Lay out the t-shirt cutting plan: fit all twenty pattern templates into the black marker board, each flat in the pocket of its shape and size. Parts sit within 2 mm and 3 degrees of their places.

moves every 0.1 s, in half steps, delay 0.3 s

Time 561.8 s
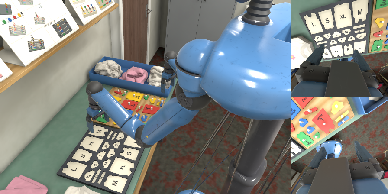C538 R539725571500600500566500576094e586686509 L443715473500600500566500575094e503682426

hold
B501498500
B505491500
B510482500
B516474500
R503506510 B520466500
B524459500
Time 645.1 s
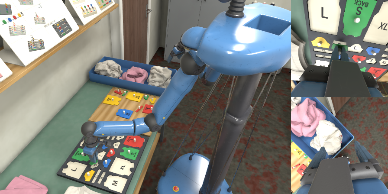C538 R556718656474591534580500560094e609714587 L436759452500600500531500595011e512707473

L502524499
L502518499
L500514500
L500510500
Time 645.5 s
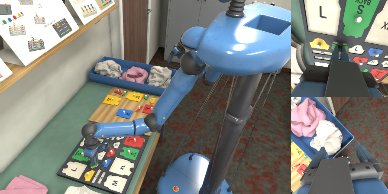C538 R556718657474591534580500560094e609714587 L436762452500600500532500595011e513707473

L500506500500500500517
hold
L500500500
hold
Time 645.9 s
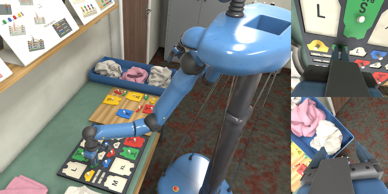C538 R556718657474591534580500560094e609714587 L436766451500600500533500595011e513708473

hold
hold
hold
hold
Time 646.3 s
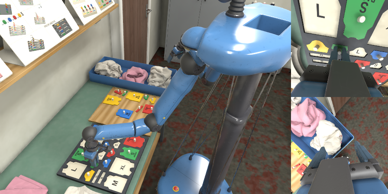C538 R556718657474591534580500560094e609714587 L436766451500600500533500595023e513708473

L500492500
L500486500
L500480500
L501474502
L506474511
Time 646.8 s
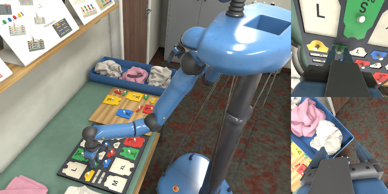C538 R556718657474591534580500560094e609714587 L436766451500600500533500595028e513708473

L513478523
L523484546
L534490570500502500500
L545494591
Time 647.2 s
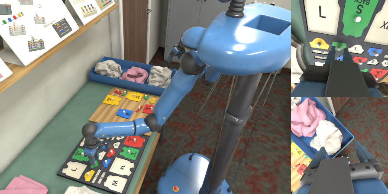C538 R556718656474591534580500560094e609714587 L436761452500600500533500595028e513708474

L553498605500502500500
L557500613
L557500613502502499500
L557500613502504499500
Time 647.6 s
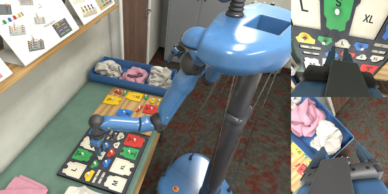C538 R556718656474591534580500560094e609714587 L443758467499600500533500594028e522712480

L557500613
L555500614502502499500
L555502614502502499500
L556500616502502499500
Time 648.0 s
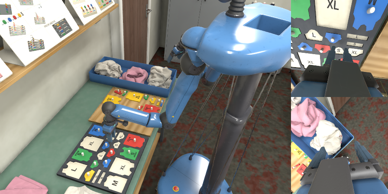C538 R556718657474591534580500560094e609714587 L456758492499600500535501594028e534716486

L556500616502502499500
L555500614500504500500
L555500614
L556502616503502500500
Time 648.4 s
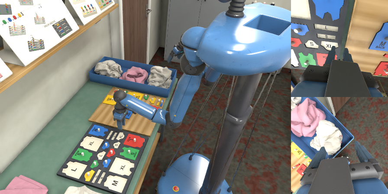C538 R556718657474591534580500560094e609714587 L468758518500600500537500593028e541717490

L553502615
L551504609502502499500
L547504600
L539506581502502499500
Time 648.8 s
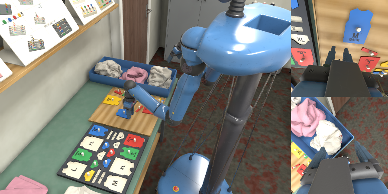C538 R556718656474591534580500560094e609714587 L481758543499600499539501592028e542717494

L528508559
L516506538
L509504521
hold
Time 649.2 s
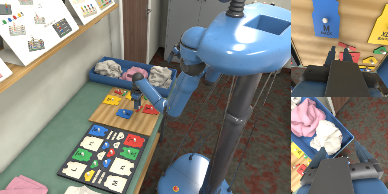C538 R556718657474591534580500560094e609714587 L491759564500600499540501592028e540715503

hold
L500500500
hold
hold
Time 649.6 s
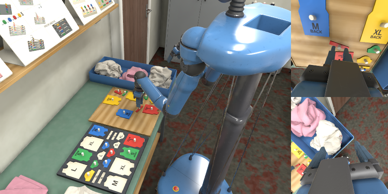C538 R556718657474591534580500560094e609714587 L494761570500600500540500592028e539714505

L500500500
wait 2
L500510500
L500520500
L499524498
L499522498500500500472
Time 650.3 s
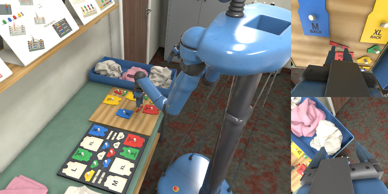C538 R556718657474591534580500560094e609714587 L493761570500600500540500592028e539714505

L502518499
L500510500
L500504500
hold
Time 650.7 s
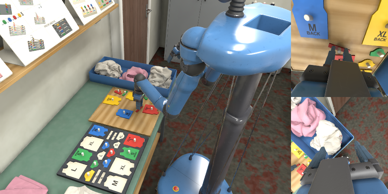C538 R556718657474591534580500560094e609714587 L493766570500600500540500592028e539715505

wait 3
L500492500
L500480500
L500468500
L499462498
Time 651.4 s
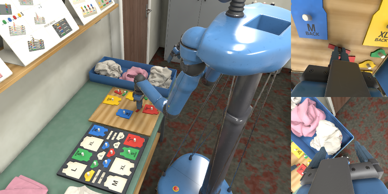C538 R556718657474591534580500560094e609714587 L493767570500600500540500592011e539715505

L494466492
L488474481500498500500
L475482464500496500500
L463490445500494500500
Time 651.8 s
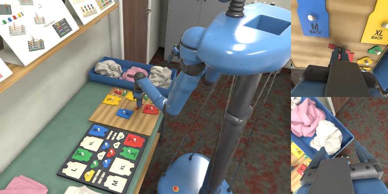C538 R556718657474591534580500560094e609714587 L493761570500600500540500592011e539715505

L450494428500490500500
L440498415500488500500
L437498412498488501500
L438500409498490501500
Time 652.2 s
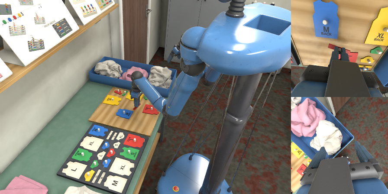C538 R556718657474591534580500560094e609714587 L488757562500600500538500593011e539715502

L438500409498490501500
L437500412498488501500
L437500412498488501500
L436502410500488500500
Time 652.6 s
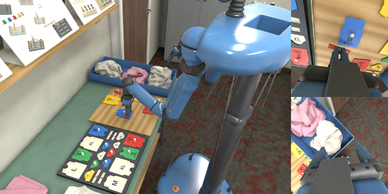C538 R556718656474591534580500560094e609714587 L474756543500600501529499596011e537716497

L440504415500490500500
L446504423498490501500
L457506437498492501500
L467506454498494501500
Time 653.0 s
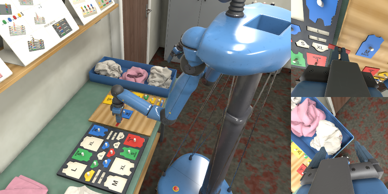C538 R556718657474591534580500560094e609714587 L461757523500600501521499598011e533715493

L479504473
L490504487
L496502495
hold
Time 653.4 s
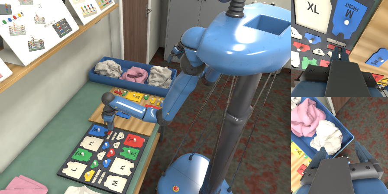C538 R556718656474591534580500560094e609714587 L451758508500600500515500599011e527714491

hold
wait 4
L500510500
L499520498
L499524498
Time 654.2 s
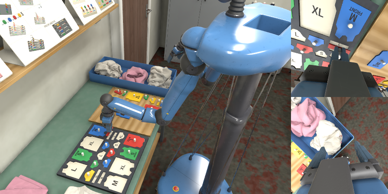C538 R556718657474591534580500560094e609714587 L449759507500600500514500599011e527714491

L500522500
L500518500
L500514500
L500510500
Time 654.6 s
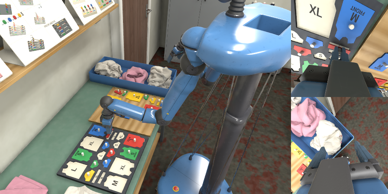C538 R556718657474591534580500560094e609714587 L449763506500600500514500599011e527714490

L502506499500500500517
hold
L500500500
hold
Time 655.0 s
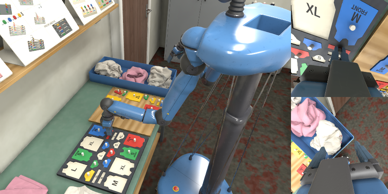C538 R556718657474591534580500560094e609714587 L449766506500600500514500599011e527714490

hold
hold
hold
hold
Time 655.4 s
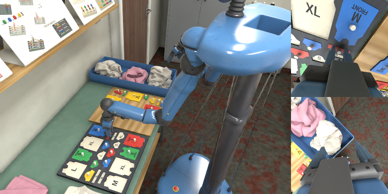C538 R556718657474591534580500560094e609714587 L449766506500600500514500599028e527714490

L500494500
L500486500
L500478500
L501474502
L501476512
L500480526
L497486548500502503500
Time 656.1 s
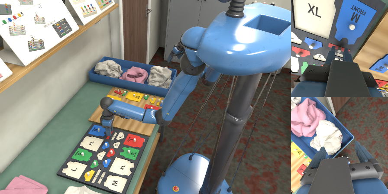C538 R556718657474591534580500560094e609714587 L449763506500600500514500599028e527714490

L495490572501504504500
L496494596501506504500
L495496615501506504500
L493498622501506504500
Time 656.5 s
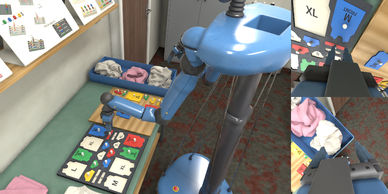C538 R556718656474591534580500560094e609714587 L449759513499600500515500599028e526713492

L494500620502506503500
L494500620504506505500
L493498622502506506500
L493498622502506506500
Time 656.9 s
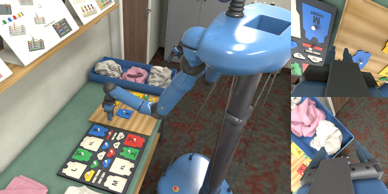C538 R556718657474591534580500560094e609714587 L447758537495600500519501598028e521710501

L494500620504504505500
L495502615504504505500
L495502605502506503500
L495504582502504503500
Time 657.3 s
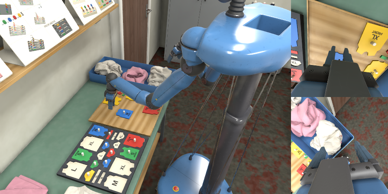C538 R556718656474591534580500560094e609714587 L446758564492600501524501597028e514703515

L496504561502502503500
L498506537501502502500
L498504517501502502500
L499502506
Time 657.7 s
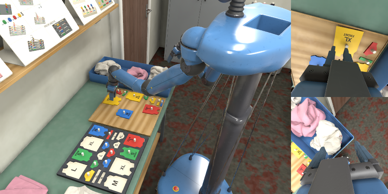C538 R556718657474591534580500560094e609714587 L445759587489599503527500596028e508692529

hold
hold
hold
hold
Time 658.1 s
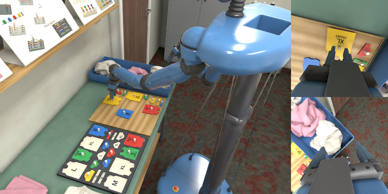C538 R556718657474591534580500560094e609714587 L444760592488599503528500596028e506687534

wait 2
L499510498
L499520498
L499524498
L500524500500500500472
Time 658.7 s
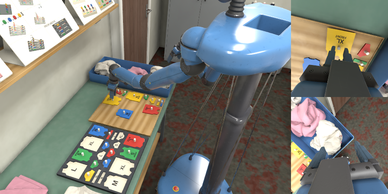C538 R556718657474591534580500560094e609714587 L444760592488599503528500596028e506688534

L500518500
L500510500
hold
hold
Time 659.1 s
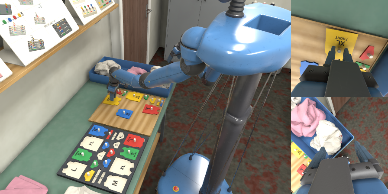C538 R556718657474591534580500560094e609714587 L444766592488599503528500596028e505685535

hold
hold
hold
hold
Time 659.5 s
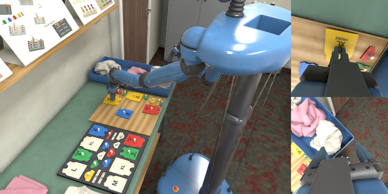C538 R556718657474591534580500560094e609714587 L444767592488599503528500596011e504685535

L500488500
L500478500
L500468500
L500462497
L503466488
L505476474
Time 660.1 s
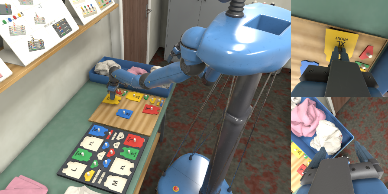C538 R556718657474591534580500560094e609714587 L444764592488599503528500596011e505686535

L509486450
L515490425
L520494399
L523496382
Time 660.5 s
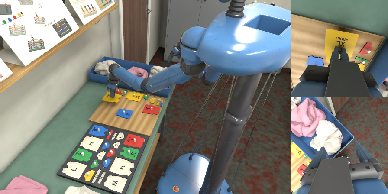C538 R556718657474591534580500560094e609714587 L445757588488599504528500596011e508691531

L525500375500502500500
L525502375
L525502375
L522500375
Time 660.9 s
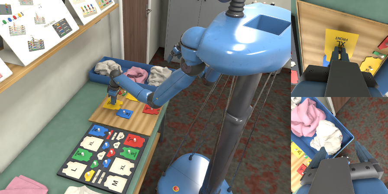C538 R556718657474591534580500560094e609714587 L450756565488599504528499596011e517705515

L522500375497502500500
L525500375
L525502375
L522502375
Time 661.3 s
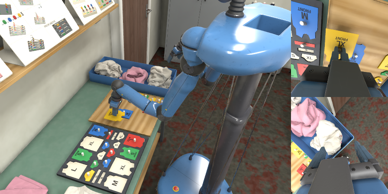C538 R556718657474591534580500560094e609714587 L455756537488599504529499596011e529714499

L522500375
L524500373
L524502373499502498500
L524502373
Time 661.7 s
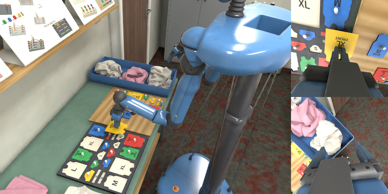C538 R556718656474591534580500560094e609714587 L461756509488599504530500595011e541717489

L522502375
L522502375498500501500
L521504380
L520506389
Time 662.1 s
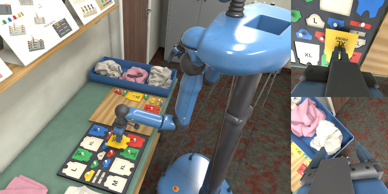C538 R556718657474591534580500560094e609714587 L466756482489599505531499595011e550718485

L516508409
L510508434
L505506458
L503506478
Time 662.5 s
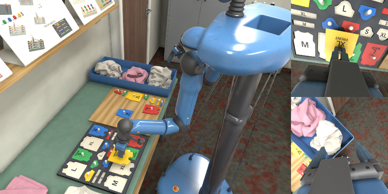C538 R556718656474591534580500560094e609714587 L472757457488599505531499595011e550718484

hold
L500500497
hold
L499500498500502500500
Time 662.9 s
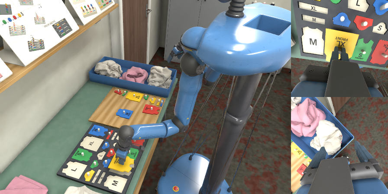C538 R556718656474591534580500560094e609714587 L473758449488599504531500595011e549718483

hold
L500498500500500500500
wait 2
L503510500
L503520500
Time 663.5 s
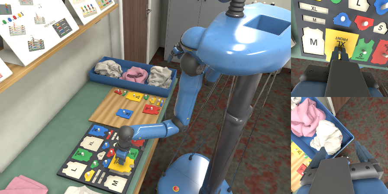C538 R556718656474591534580500560094e609714587 L473758449488599504532500595011e549718482

L503524500
L500522500
L500518500
L500514500
